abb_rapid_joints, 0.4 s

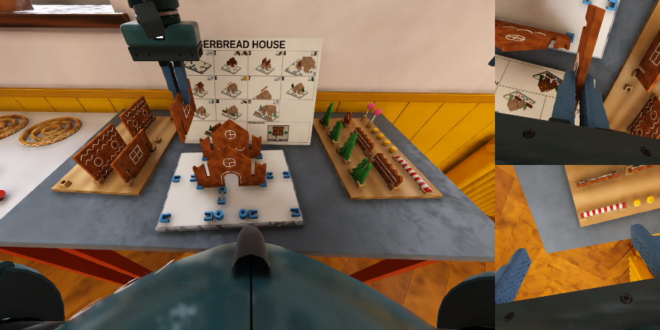R joints 165 61 -133 92 -57 115 -64, 352 -392 287, -1 1 -100, 100 0 -1, 110. L joints 135 30 -116 91 127 -90 54, 452 145 202, 1 1 -100, -4 100 1, 7. Torso joints 250. Base. Head 1 47. Camera 109 1 358, 69 1 -73, 1 -100 0
T_ROB_R: MoveAbsJ [165.0,61.1,-132.9,92.3,-57.0,115.4,-64.4], vmax, fine, tool0;
T_ROB_R: g_MoveTo 110.0;
T_ROB_L: MoveAbsJ [135.3,30.2,-115.9,90.8,127.1,-90.1,54.1], vmax, fine, tool0;
T_ROB_L: g_MoveTo 6.7;
Set_torso [250.0];
Set_base [0.0,0.0,0.0];
Set_head [0.8,46.7];

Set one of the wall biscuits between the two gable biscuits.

T_ROB_L: MoveAbsJ [136.6,27.8,-114.3,100.6,129.1,-84.4,65.5], vmax, fine, tool0;
T_ROB_L: g_MoveTo 7.0;
Set_head [0.9,46.6];
